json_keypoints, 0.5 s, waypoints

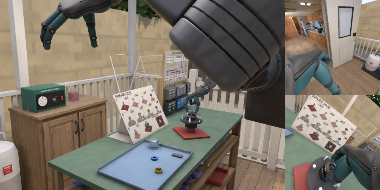R 625 -389 1020, 0 0 -100, 98 21 0, 40, tips 16 19 124, 23 73 125, 6 74 125, -10 43 56. L 336 520 1424, 48 -5 -88, -18 -98 -5, 96, tips 15 12 123, 21 -106 124, 4 -106 125, -13 -107 122. Base. Camera -222 785 1421, 73 -65 -21, -67 -75 2
{"right": {"points": [624.9, -389.6, 1139.9, 595.4, -395.8, 1020.0, 653.9, -383.0, 1019.9], "thumb": [15.5, 18.9, 124.2], "index": [23.4, 73.2, 125.0], "middle": [6.2, 74.3, 125.2], "ring": [-10.0, 43.2, 56.1]}, "left": {"points": [278.4, 525.6, 1528.7, 325.5, 463.2, 1420.8, 346.2, 577.2, 1426.2], "thumb": [15.0, 12.0, 123.1], "index": [21.1, -105.6, 124.2], "middle": [4.0, -106.2, 125.3], "ring": [-12.6, -106.9, 121.5]}, "base": [0.0, 0.0, 0.000]}

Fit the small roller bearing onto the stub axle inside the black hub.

{"right": {"points": [624.9, -389.2, 1124.5, 602.9, -393.8, 1004.5, 646.7, -384.2, 1004.5], "thumb": [16.2, 32.0, 122.0], "index": [22.6, 66.8, 124.0], "middle": [6.2, 67.6, 123.0], "ring": [-10.0, 43.4, 56.1]}, "left": {"points": [278.5, 525.6, 1528.7, 325.6, 463.1, 1420.9, 346.3, 577.1, 1426.2]}, "base": [0.1, 0.0, 0.000]}
